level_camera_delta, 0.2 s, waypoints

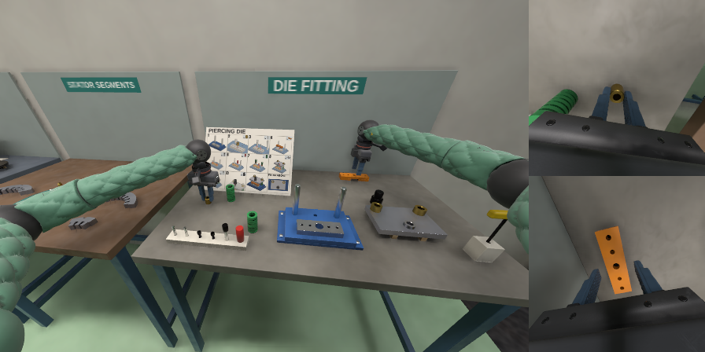R 477 419 812, 0 100 1, -13 1 -99, 60. L -241 446 608, 0 100 0, -99 0 16, 24. Base. Camera 474, 0 49 87, 100 0 0

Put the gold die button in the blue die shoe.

R500500500 L508482496500500500476 B500500500
